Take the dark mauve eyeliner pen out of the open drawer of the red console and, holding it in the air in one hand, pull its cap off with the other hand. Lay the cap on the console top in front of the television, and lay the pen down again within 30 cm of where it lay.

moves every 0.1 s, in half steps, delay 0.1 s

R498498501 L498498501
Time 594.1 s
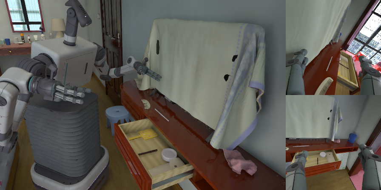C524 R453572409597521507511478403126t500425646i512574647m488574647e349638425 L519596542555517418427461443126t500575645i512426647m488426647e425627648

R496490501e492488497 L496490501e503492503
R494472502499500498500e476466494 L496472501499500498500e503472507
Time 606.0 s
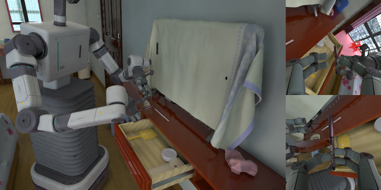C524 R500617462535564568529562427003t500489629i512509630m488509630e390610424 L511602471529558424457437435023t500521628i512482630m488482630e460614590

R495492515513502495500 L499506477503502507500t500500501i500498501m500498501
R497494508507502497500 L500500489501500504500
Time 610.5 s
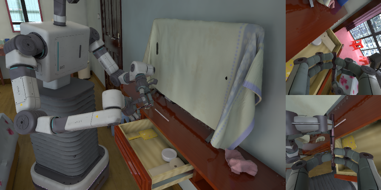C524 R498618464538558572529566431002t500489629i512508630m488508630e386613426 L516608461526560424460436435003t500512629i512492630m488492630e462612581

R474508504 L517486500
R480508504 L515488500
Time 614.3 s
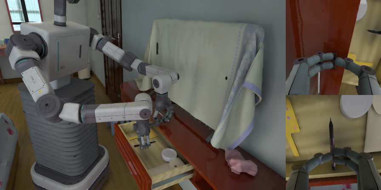C524 R507656440500600500537500407002t500489629i512508630m488508630e414594423 L536639474511599506413513452003t500512629i512492630m488492630e482575553

R499542503 L498510501
R498528501
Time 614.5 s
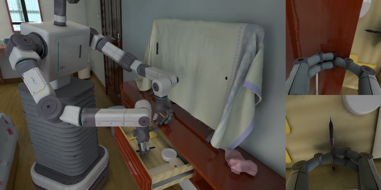C524 R507664440500600500537500407002t500489629i512508630m488508630e414597425 L536643474511599507413513452003t500512629i512492630m488492630e481576552

R498512501
hold
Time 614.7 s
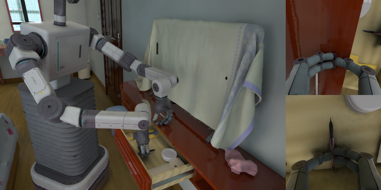C524 R507667440500600500537500407002t500489629i512508630m488508630e414597426 L536643474511599507413513452003t500512629i512492630m488492630e481576552

hold
hold
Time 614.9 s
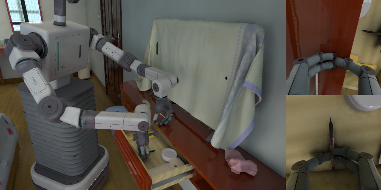C524 R507667440500600500537500407002t500489629i512508630m488508630e414597426 L536643474511599507413513452003t500512629i512492630m488492630e481576552

hold
hold
R501496502
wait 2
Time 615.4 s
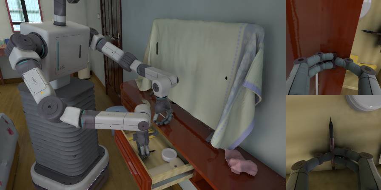C524 R507667440500600500537500407002t500489629i512508630m488508630e414597426 L536643474511599507413513452003t500512629i512492630m488492630e481576552

hold
L497500503t500492495i500507496m500507496
R498498501t500511493i500488492m500489494 Lt500501500i500501500m500501500
R498500501t500504498i500496498m500496498 L497498503i500499500m500499500
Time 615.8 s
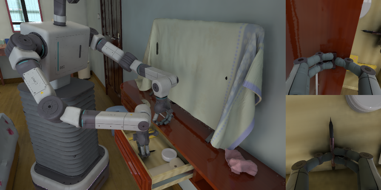C524 R507667440500600500537500407002t500489629i512508630m488508630e414597426 L536643474511599507413513452003t500512629i512492630m488492630e481576552

Rt500499500i500501500m500501500 Lt500502500i500498500m500498500
R499498503t500499500 Lt500502500i500498500m500497500
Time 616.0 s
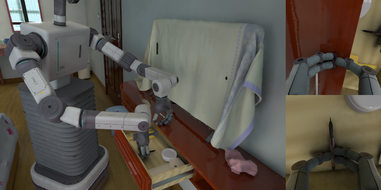C524 R507667440500600500537500407002t500489629i512508630m488508630e414597426 L536642474511599507413513452005t500513629i512491630m488491630e481576552

Rt500499500i500502500m500502500 L499500503t500503500i500497500m500497500
Rt500498500i500502500m500502500 Lt500508500i500491500m500491500
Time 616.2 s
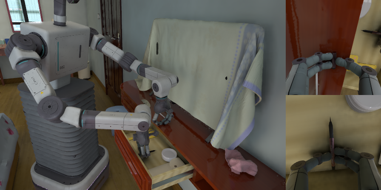C524 R507667440500600500537500407005t500487629i512510631m488510631e414597426 L535643474511599507413513452007t500514629i512490630m488490630e481576552

Rt500494500i500507500m500506500 Lt500509501i500491500
R498498501t500493501i500508500m500508500 Lt500509502i500494500m500495500
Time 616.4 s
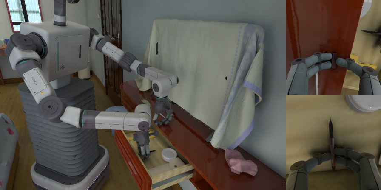C524 R507667440500600500537500407008t500486629i512511630m488511630e414597426 L536643474511599507413513452015t500517628i512485630m488485630e481576552

Rt500495500i500508500m500508500
Ri500506500m500506500
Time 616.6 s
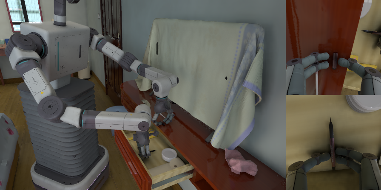C524 R507667440500600500537500407017t500482629i512516630m488516630e414597426 L536643474511599507413513452022t500520628i512482630m488482630e481576552

R498496501t500497500i500502500m500502500 L497496503t500507502i500498500m500497500
R498486501t500492500i500507500m500507500 L497486503t500513502i500492500m500492500
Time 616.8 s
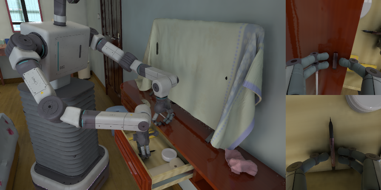C524 R507668440500600500537500407021t500481629i512519630m488519630e414597426 L536643474511599507413513452023t500522628i512482630m488482630e481576552

R499470503t500488501i500511501m500511501 L496472501t500518501i500489500m500488500
R499446503t500491501 L496448500t500510500
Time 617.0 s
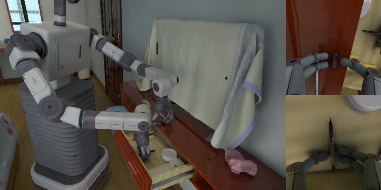C524 R507667440500600500537500407025t500478629i512520630m488520630e414597426 L536642474511599507413513452030t500527629i512479630m488480630e482576552

R498426501i500506500m500506500 L493428499t500500499
R500408500e508480488 L483422490t500495500e511466496
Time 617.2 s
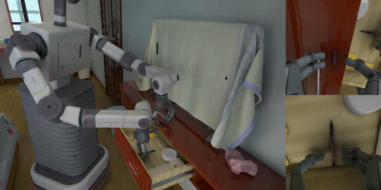C524 R507660440500600500537500407041t500470630i512529631m488528631e414595423 L535636474511599507413513452049t500537629i512472630m488471630e483573554

R499402503e513478490 L473428481t500495500
R499400503e515476490 L474444478
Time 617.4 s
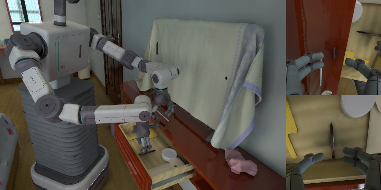C524 R507650440500600500537500407043t500469630i512530631m488530631e414593421 L533628472511599507413513452046t500533629i512470630m488470630e484570553

R498414501 L478466483
R498432501 L486482491
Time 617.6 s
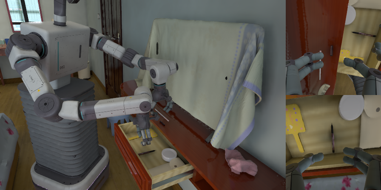C524 R507641440501600500537500407044t500469630i512530631m488530631e415590420 L531623470511599507413513452044t500531629i512470630m488470630e484569552

R501450502
R499474503e511484496
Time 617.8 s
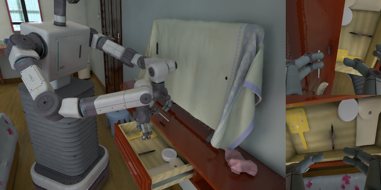C524 R507634440500600500537500407044t500469630i512530631m488530631e416589419 L530621469511599507413513452044t500531629i512470630m488470630e484568551

hold
hold
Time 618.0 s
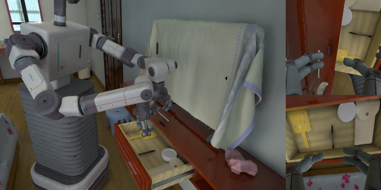C524 R507632440500600500537500407044t500469630i512530631m488530631e416587418 L530622469511599507413513452044t500531629i512470630m488470630e484568551

hold
hold
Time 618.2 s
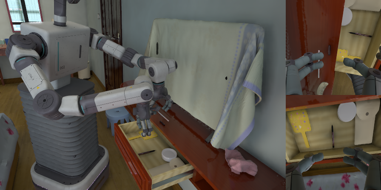C524 R507633440500600500537500407044t500469630i512530631m488530631e416587418 L530621469511599507413513452044t500531629i512470630m488470630e484568551

hold
hold
R497498503 L497496503
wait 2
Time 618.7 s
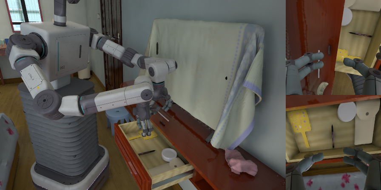C524 R507633440500600500537500407044t500469630i512530631m488530631e416588418 L530621469511599507413513452044t500531629i512470630m488470630e484568551

hold
hold
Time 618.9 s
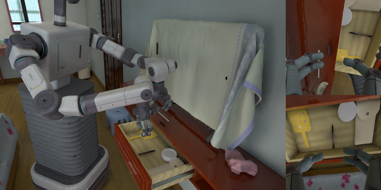C524 R507633440500600500537500407044t500469630i512530631m488530631e416588418 L530621469511599507413513452044t500531629i512470630m488470630e484568551

hold
hold
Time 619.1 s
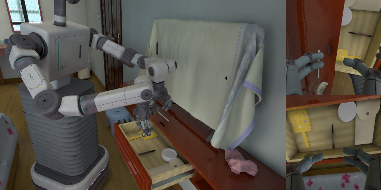C524 R507633440500600500537500407044t500469630i512530631m488530631e416588418 L530621469511599507413513452044t500531629i512470630m488470630e484568551

hold
hold
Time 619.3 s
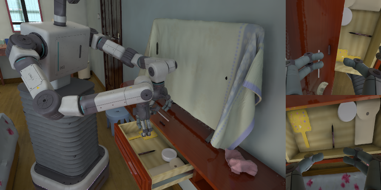C524 R507633440500600500537500407044t500469630i512530631m488530631e416588418 L530621469511599507413513452044t500531629i512470630m488470630e484568551

hold
hold
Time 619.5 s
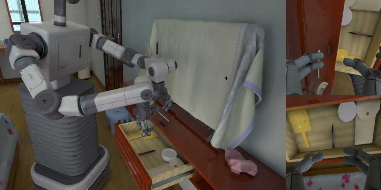C524 R507633440500600500537500407044t500469630i512530631m488530631e416588418 L530621469511599507413513452044t500531629i512470630m488470630e484568551

done
